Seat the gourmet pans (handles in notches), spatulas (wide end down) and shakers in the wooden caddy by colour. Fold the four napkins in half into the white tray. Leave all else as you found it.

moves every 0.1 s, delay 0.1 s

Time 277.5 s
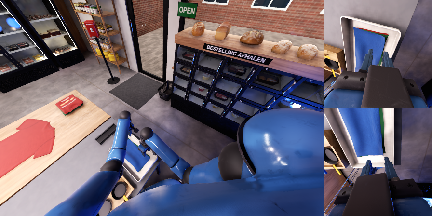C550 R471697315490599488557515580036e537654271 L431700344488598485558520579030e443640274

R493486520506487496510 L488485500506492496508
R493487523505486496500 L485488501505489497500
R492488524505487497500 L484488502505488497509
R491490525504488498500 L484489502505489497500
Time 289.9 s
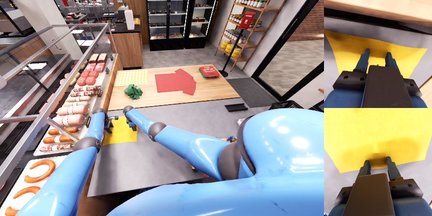C550 R441705368500600500489500599046e495620316 L392705363500600500489500599046e419617294

hold
R500505501500500500493 L500505500500500500494
hold
hold
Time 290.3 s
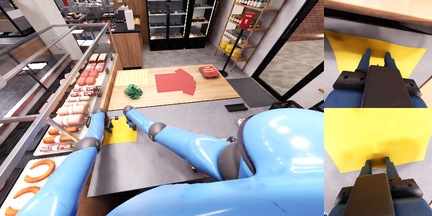C550 R441705368500600500489500599040e495620315 L392705363499600500489500599040e419617294

L500506500500499500497
hold
R499501501 L499501501500500500500
hold
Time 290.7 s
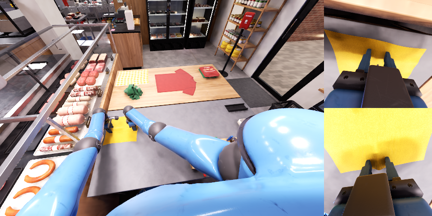C550 R441705368500600500489500599040e495620316 L392705363499600500489500599038e419617294

hold
L500502500
hold
R500501501500500500493 L500502500500500500495
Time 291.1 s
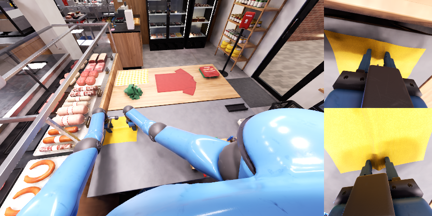C550 R441705368500600500489500599039e495620315 L392705363499600500489500599037e419618293

R500502501
R500503501 L500503500
R500503501500500500504
R500504500500500500506 L500504500
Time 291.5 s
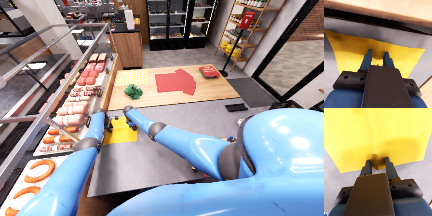C550 R441705368500600500489500599036e495620315 L392705363499600500489500599033e419618293

L500504500500500500497
hold
hold
L500505501
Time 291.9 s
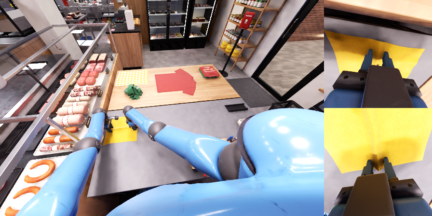C550 R441705368500600500489500599033e494620315 L392705363499600500489500599030e419617294

hold
L500504500
R500505501
R500505500500500500497
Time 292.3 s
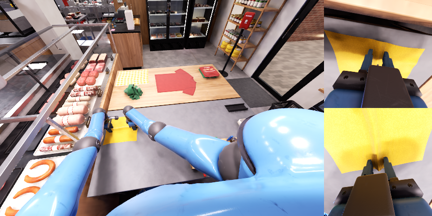C550 R441705368500600500489500599033e494620316 L392705363499600500489500599030e419617294

R500505500500500500509
L500504501500500500503
hold
hold
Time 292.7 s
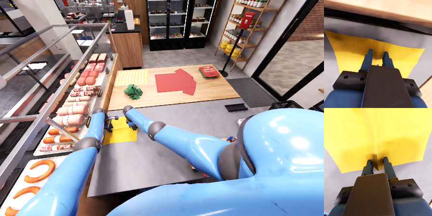C550 R441705368500600500489500599032e494619316 L392705363499600500489500599030e419617294

hold
hold
L500504500500500500497
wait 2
R500505500500500500494 L500504500499500500492
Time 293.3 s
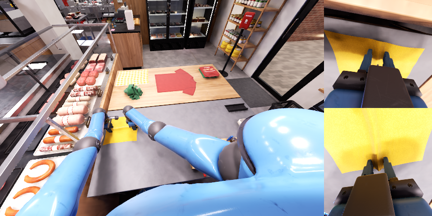C550 R441705368500600500489500599032e494619316 L392705363499600500489500599033e419617294

L500505500
R500504500 L500505500
hold
R500505501500500500497
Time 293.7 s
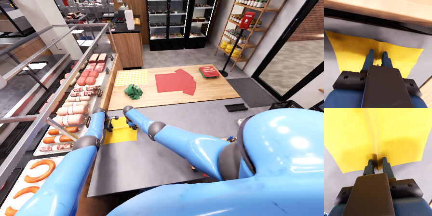C550 R441705368500600500489500599026e494619316 L392705363499600500489500599025e418616295

L500504499
R501505501500500500495 L500504500500500500494
hold
L500505500
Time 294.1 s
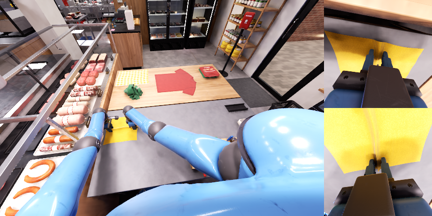C550 R441705368500600500489500599020e494619316 L392705363499600500489500599025e419617294

hold
hold
hold
R501505500500500500493 L500504499500500500493
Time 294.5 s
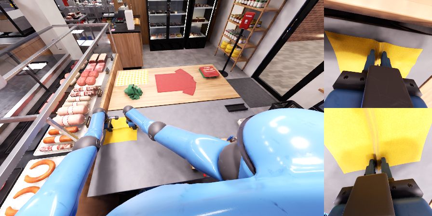C550 R441705368500600500489500599020e494619316 L392705363499600500489500599020e418616295

hold
L500505500
R501505501500500500504 L500505500
hold
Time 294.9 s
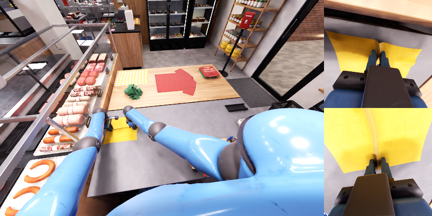C550 R441705368500600500489500599016e495620315 L392705363499600500489500599013e419617294

R501505501500500500497
R501505501500500500493 L500504500499500500493
R501505501500500500493 L500505500499500500493
R501505501500500500493 L500505500500500500493
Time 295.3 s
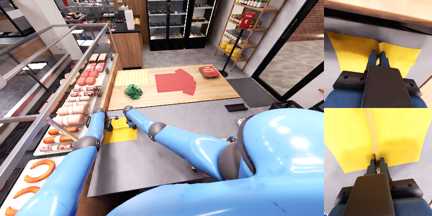C550 R441705368500600500489500599014e495620315 L392705363499600500489500599013e419616295

R501505501500500499494
hold
L500504499499500500495
R501504500
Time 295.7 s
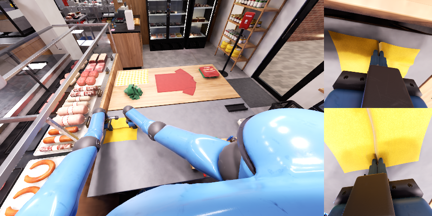C550 R441705368500600500489500599006e494619316 L392705363499600500489500599002e418616294

R501504500499500500490 L500505500
hold
R500505501500500500500
L500504499
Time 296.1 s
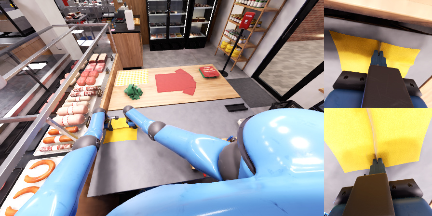C550 R441705368500600500489500599002e494619316 L392705363499600500489500599002e418616295

hold
hold
R501504501
hold
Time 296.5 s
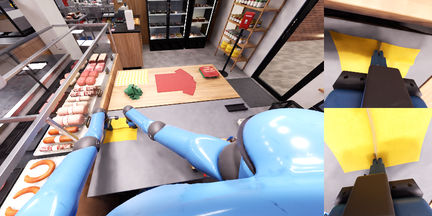C550 R441705368500600500489500599002e494619316 L392705363499600500489500599002e419617294

hold
R501500501 L500500500
R501495501 L500495500
R501487501 L501487500500500499500
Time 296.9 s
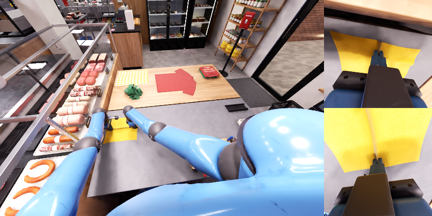C550 R442704368500600500489500599002e495620315 L392704363499600499489501599002e419617293

R502480499500501500500 L502480499
R503477498 L502477498
R503477499 L503477499
R504479501 L504478501
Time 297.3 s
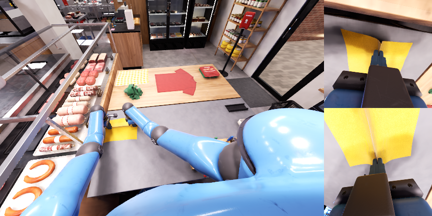C550 R442695368500600500490500599002e498625312 L393695363500600500489500599002e421623289

R505480501 L505480501
R507480501 L507480501
R508480501 L508480501
R509482500 L509482500
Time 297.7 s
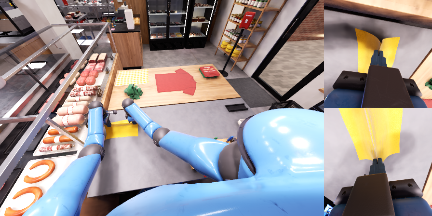C550 R445687368500600500490500599002e500627311 L395687363500600500489500599002e422625288

R509485500 L508485500
R506490500 L506490500
R503494500 L504494500
R502497500 L502497500
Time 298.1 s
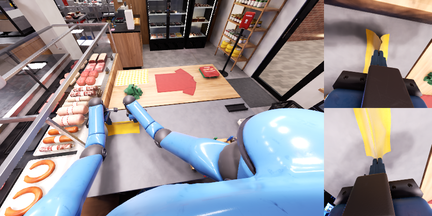C550 R448681368500600500490500599002e502629311 L398681363500600500489500599002e424625288

hold
R500500500
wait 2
R500499500
R500495500e500496500 L500495500e500495500
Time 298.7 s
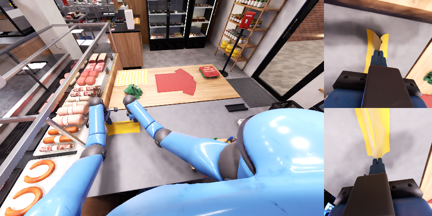C550 R448681369500600500490500599002e502629310 L399680363500600500489500599002e424626288

R500487500e500488499 L500488500e500488500
R500480499e500482500 L500480500e500482500
R500475499e500480500 L500474499e500480500
R500476499e500480500 L500475499e500480500
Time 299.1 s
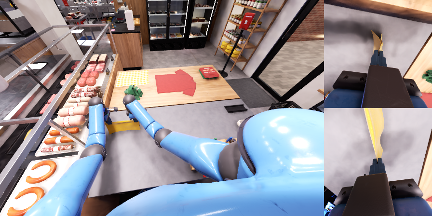C550 R448680368500600500490500599002e503629310 L399680363500600500489500599002e424625288

R500479500e500480500 L500480499e500480500
R500481500e501480500 L500482500e500480500
R500481500e501481500 L500481500e500480500
R500483500e501481499 L500483500e500481500
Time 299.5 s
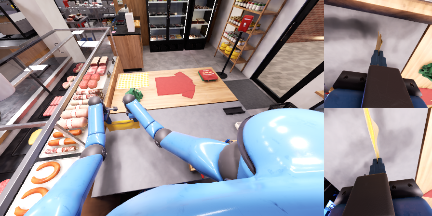C550 R448679369500600500490500599002e502629311 L399679363500600500489500599002e424625288

R501488500e501483499 L500488500e500482499
hold
hold
hold
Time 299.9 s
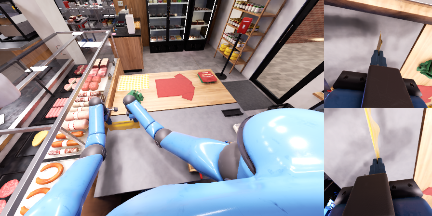C550 R448681369500600500490500599002e502629311 L398681363500600500489500599002e424625288

hold
hold
R500499499
hold
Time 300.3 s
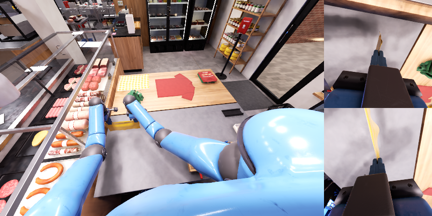C550 R448681368500600500490500599002e503629310 L399681363500600500489500599002e424625288

hold
hold
hold
hold
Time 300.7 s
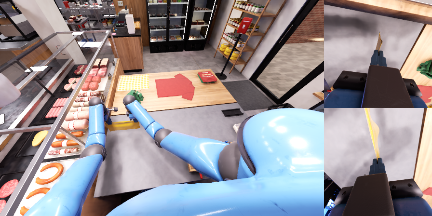C550 R448680368500600500490500599002e502629310 L398680363500600500489500599002e424625288

hold
hold
hold
hold
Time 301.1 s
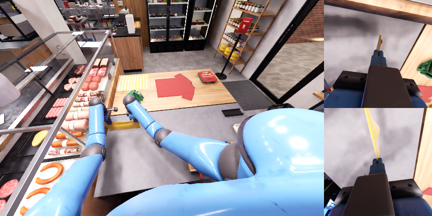C550 R448680368500600500490500599002e503629310 L398681363500600500489500599002e424625288

hold
hold
B500495497
B499487491
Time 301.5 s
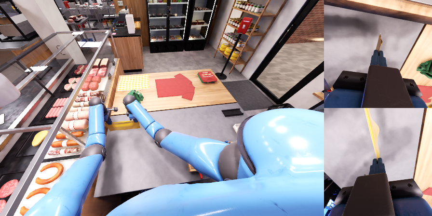C550 R448680368500600500490500599002e503629310 L399681363500600500489500599002e424625288

B498477485
B497468479
B496460474
B495454469
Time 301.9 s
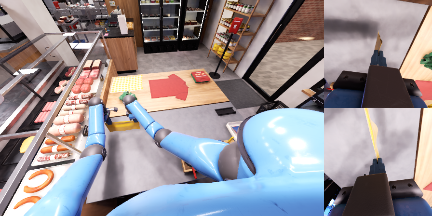C550 R449681369501600500490500599002e501629310 L399681363501600500489500599002e423625287

B494449465
B493444462
B493442461
B493441460
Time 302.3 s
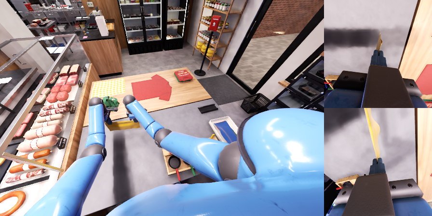C550 R448681368500600500490500599002e499629309 L399681363501600500489501599002e421625285

B493441460
B493441460
B493444462
B494449465
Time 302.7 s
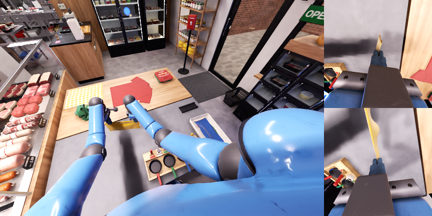C550 R448681368500600500490500599002e502629310 L398681363500600499489501599002e424625287

B495455470
B496461474
B497469479
B498477484
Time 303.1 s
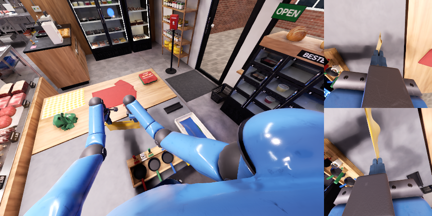C550 R448680368500600500490500599002e499629310 L398680363500600499489501599002e421625286

B499486490
B500494496
B502494495
B504485489
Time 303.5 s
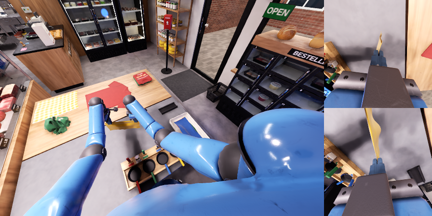C550 R448680368500600500490500599002e501629310 L398680363500600499489501599002e423625287

L500500500500501500500 B507473481
B510462474
B513453468
B514446463
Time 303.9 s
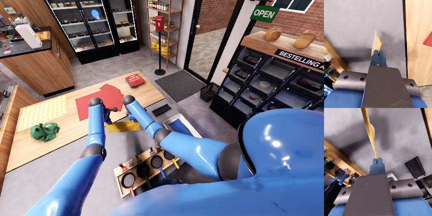C550 R449680369501600500490500599002e501629310 L399681364501600500490500599002e423626286

B515442460
B516439457
B516438456
B515438456
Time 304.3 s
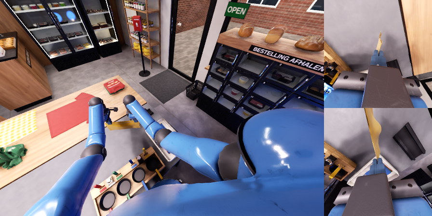C550 R448681368500600500490500599002e499629308 L399681363501600500490501599002e421625284

B515439457
B515443459
B514448463
B512456468
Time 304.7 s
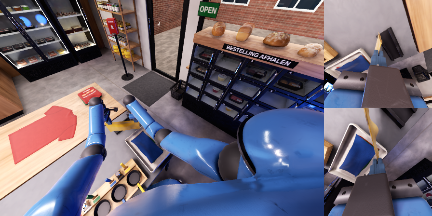C550 R448681368500600499490500599002e498629308 L398680363500600499490501599002e420625284

B509464474
B507474481
B504485489
B502495496
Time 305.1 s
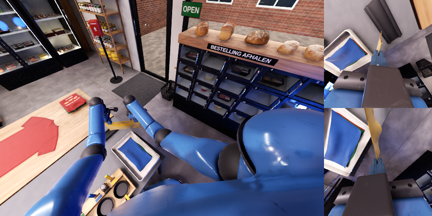C550 R448681368500600499490500599002e500629309 L398680363500600499490501599002e422625286

hold
hold
hold
hold
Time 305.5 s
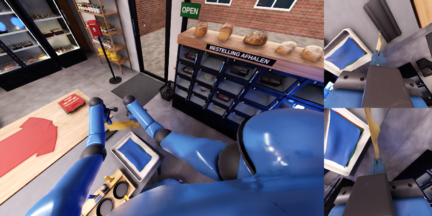C550 R448680369500600500490500599002e504629311 L399681363501600500490500599002e425626288

hold
B500500500
hold
hold
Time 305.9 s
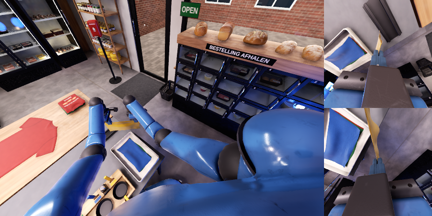C550 R448680368500600500490500599002e502629310 L398680363500600500490500599002e423625287

hold
hold
hold
hold
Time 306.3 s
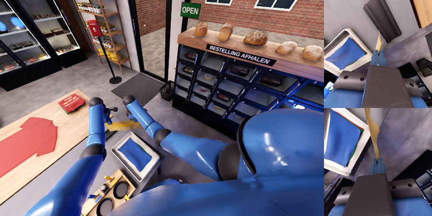C550 R448680368500600500490500599002e503629311 L399681363501600500490500599002e424625288

hold
hold
hold
hold
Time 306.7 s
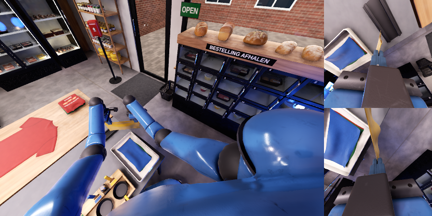C550 R448680368500600500490500599002e502629310 L399680363500600500490500599002e424625288

hold
hold
hold
hold
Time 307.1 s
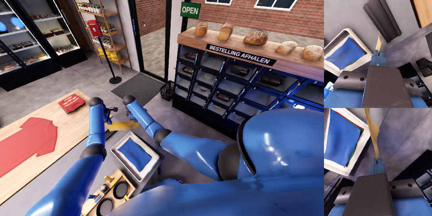C550 R448680368500600500490500599002e502629310 L399680363500600500490500599002e424625288

hold
hold
R501500494501502500500 L501500496501502500500
R502501487501503500500 L502501493501504500500
R504502478502505500500 L504501488502506501500
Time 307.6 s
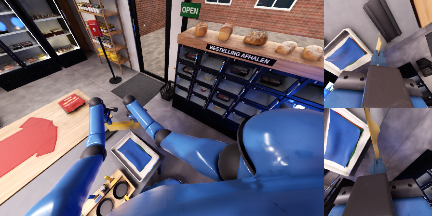C550 R448681367500600501492500600002e504631308 L399681362500600500492500600002e425628285

R505502472503508500500 L505501485503507501500
R505503469503509500500 L506502484503508500500
R505502469503508501500 L505503484503509500500
R505503469503508501500 L505503484503509500500
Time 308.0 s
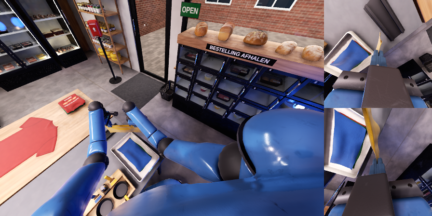C550 R450682355500600505503495600002e509640298 L401681356500600505503495600002e427635278

R505503470503509500500 L506503484502509500500
R504503470502509500500 L506503484501509500500
R504503469502509501500 L507503483501509500500
R504503469501508501500 L507503483501509500500
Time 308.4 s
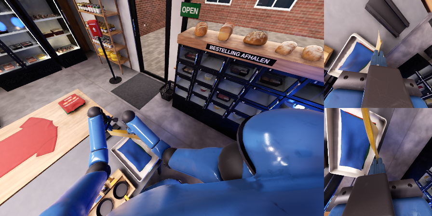C550 R452683343500600509514491599002e513645290 L403683350501600508515492599002e429640271

R504503469501508501500 L507503482500509500500
R503502469500509501500 L508503482500508499500
R503503469500509501500 L508503482500508499500
R503503469500508501500 L508503483500509500500
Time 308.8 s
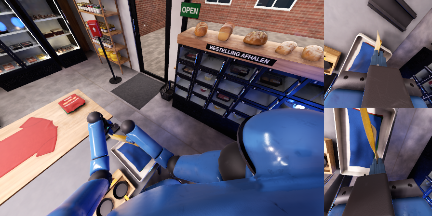C550 R454684329499599511527490596002e519649282 L407684342502600508528491596002e431644264

R503503469500508501500 L508503483500509500500
R502503469500509501500 L508503482499509500500
R502503468500509501500 L508503482499509500500
R502503468499509501500 L509503483499509501500
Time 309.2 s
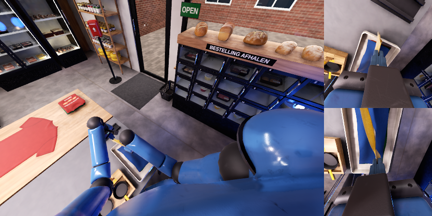C550 R455686314499599512541490590002e525652274 L410686334503600508542492590002e435649255

R502503468498509501500 L509503483499509501500
R501502469498509501500 L509503482499508501500
R501503469498509501500 L509502483498508501500
R501503471497508502500 L508502484498508501500
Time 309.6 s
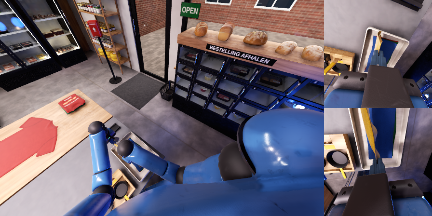C550 R456687302500599510552492585002e528653270 L414687327503600506552493585002e437650250

R501503475497506502500 L507502486498506501500
R500501482498504501500 L505502490499504500500
R500500489499503500500 L503501494499503500500
R500501495499502500500
